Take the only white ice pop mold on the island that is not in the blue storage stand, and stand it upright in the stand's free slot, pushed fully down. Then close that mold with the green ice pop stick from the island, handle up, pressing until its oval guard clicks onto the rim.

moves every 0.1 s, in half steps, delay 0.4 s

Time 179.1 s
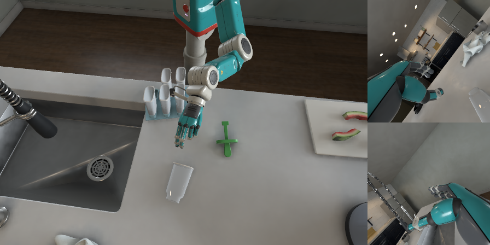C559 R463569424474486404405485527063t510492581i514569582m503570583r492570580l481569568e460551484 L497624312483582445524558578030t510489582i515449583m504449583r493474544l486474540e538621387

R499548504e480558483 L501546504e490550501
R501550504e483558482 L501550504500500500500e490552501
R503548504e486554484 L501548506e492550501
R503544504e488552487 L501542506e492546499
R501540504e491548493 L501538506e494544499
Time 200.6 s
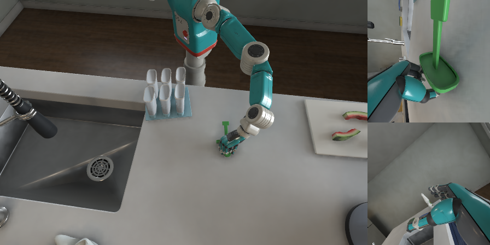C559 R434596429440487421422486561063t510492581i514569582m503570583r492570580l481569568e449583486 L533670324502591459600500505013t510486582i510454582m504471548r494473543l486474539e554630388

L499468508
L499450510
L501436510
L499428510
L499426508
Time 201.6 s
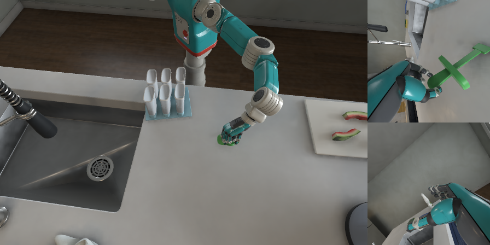C559 R434596429440487421422486561063t510492581i514569582m503570583r492570580l481569568e449583486 L533651325502591459600500504013t510485582i510454582m504471548r494473543l486474539e556625389

L501494506
L501498506
hold
Li500502500
L497492508502496502500
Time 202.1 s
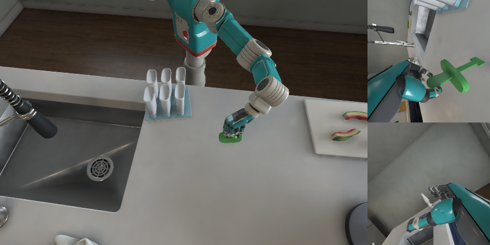C559 R434596429440487421422486561063t510492581i514569582m503570583r492570580l481569568e449583486 L533643325502591459600500505013t510485582i510454583m504471548r494473543l486474539e553626388

L496480513508488503500
L492466519515480504500
L489452524519472508500
L485444526521468509500
L486440528523464509500
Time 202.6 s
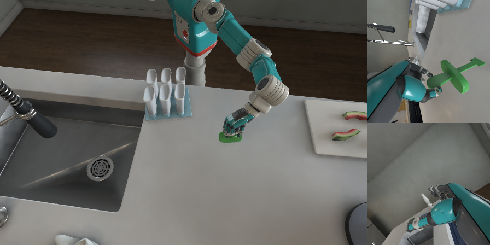C559 R434596429440487421422486561063t510492581i514569582m503570583r492570580l481569568e449583486 L533642326502592460600501507013t510485582i510454583m504471547r494473543l486474539e553626388

L484440530525462509500
L482440531526462511500
L476444533524462511500
L469450538522462513500
L460460546522462515500
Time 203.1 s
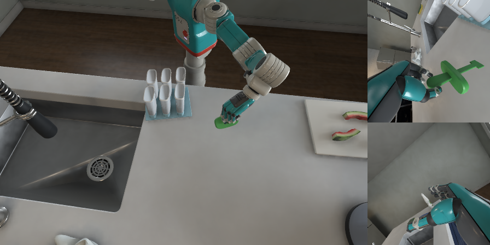C559 R434596429440487421422486561063t510492581i514569582m503570583r492570580l481569568e449583486 L530629331504598479594503534013t510485582i510454583m504471547r494473543l486474539e549624386

L447472554519462520500e508510501
L436482561517462522500e521516505
L424492569515462524500
L419496571514462526500
L415498574514464526500
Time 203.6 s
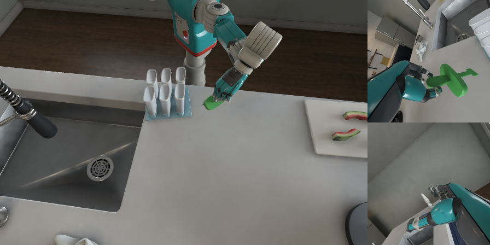C559 R434596429440487421422486561063t510492581i514569582m503570583r492570580l481569568e449583486 L521616341496600501576503565013t510485582i510454583m504471547r494473543l486474539e544620384

L415498574514464526500
L415498574514464526500e468506490
L417500574514462526500e460496489
Re499500496 L417498574514462526500e452486488
L422498569514466526500e446478491
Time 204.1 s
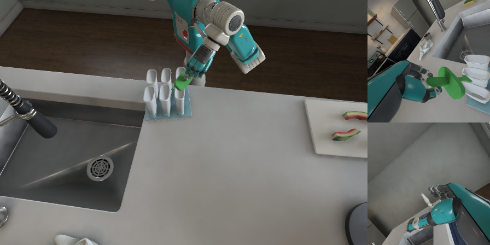C559 R434596429440487421422486561063t510492581i514569582m503570583r492570580l481569568e449583486 L502614357475597507551507586013t510485582i510454583m504471547r494473543l486474539e547624385

L433498559511470523500e447474495
L448498547510476517500e451474498
L463498537508482513500e464478501
L477498525505488509500e476486501
L490498513
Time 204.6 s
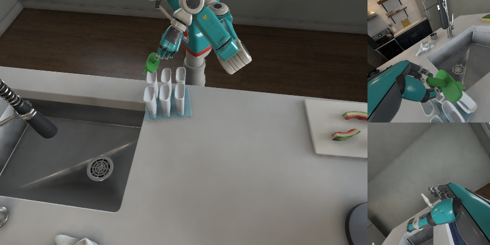C559 R434596429440487421422486561063t510492581i514569582m503570583r492570580l481569568e449583486 L478614376450586505517504599013t510485582i510454583m504471547r494473543l486474539e536622382

hold
hold
hold
hold
L502498502
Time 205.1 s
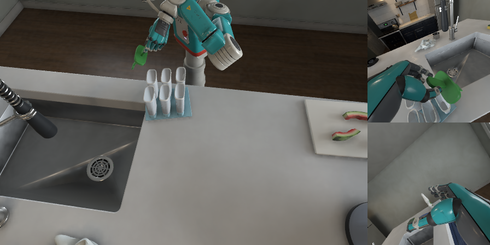C559 R434596429440487421422486561063t510492581i514569582m503570583r492570580l481569568e449583486 L470614383443582503504500600013t510485582i510454583m504471547r494473543l486474539e529617382

L502500500
hold
Lt499499500
hold
hold
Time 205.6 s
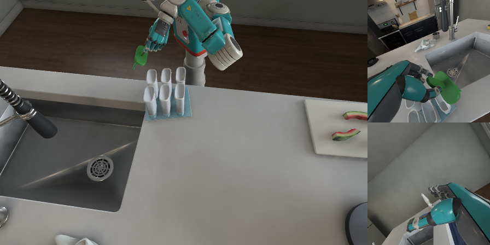C559 R434596429440487421422486561063t510492581i514569582m503570583r492570580l481569568e449583486 L470614382443582503505499600013t510485582i510454583m504471547r494473543l486474539e529617382

L501498504499498492500t501493499i501507499r500500499l500500499
L499496504498498484500t501492498i501508498m500500498r500500498l501500498e484486502
L497496504497498476500t501491498i501508498e480476505
L497498504496496472500m500500498r500500498e481466509
L497498504496496468500t501493499i501507499l500500499e483458512
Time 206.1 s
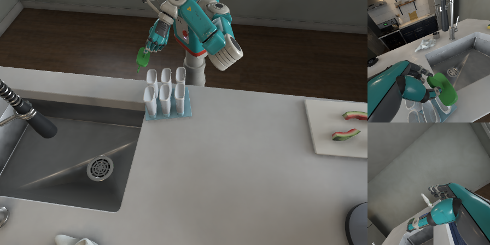C559 R434596429440487421422486561063t510492581i514569582m503570583r492570580l481569568e449583486 L470614382443582503504499600013t509485582i510454583m504471547r494473543l486474539e529617382

L497498504496496466500m500500499e484454516
L497498504496496466500r500499499l500499499e483452520
L497498504497494466500i501507498e481452523
L497500504497494466500
L497504504496496468500e477464523
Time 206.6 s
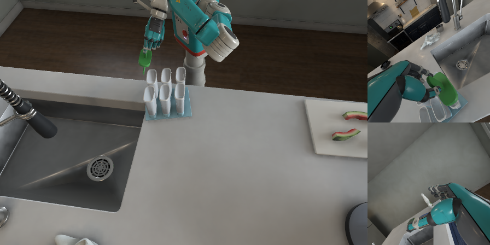C559 R434596429440487421422486561063t510492581i514569582m503570583r492570580l481569568e449583486 L470614382465594499502502600011t509484582i510455583m504471545r494473540l486474536e525610384

L499522504497498478500e490478515
L501542504499498490500e501494504
L500552502e504504497
L500552502e503506496
L503546504e504504497
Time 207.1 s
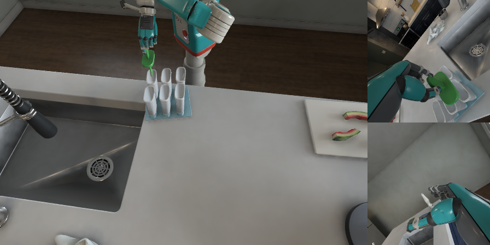C559 R434596429440487421422486561063t510492581i514569582m503570583r492570580l481569568e449583486 L469615382494600495498505600011t509484582i510456583m504471545r494472540l486473536e520599389

L503538504t502492498e502502500
L501528504e498502498
L501520504
hold
L500502502
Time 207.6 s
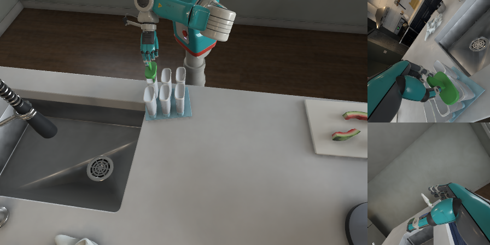C559 R434596429440487421422486561063t510492581i514569582m503570583r492570580l481569568e449583486 L470628382496600495498505600011t509484582i510456583m504471545r494472540l486473536e522598389

hold
hold
hold
L503502504499502506500
L504506503497504510500
L506508503499504510500t500493499
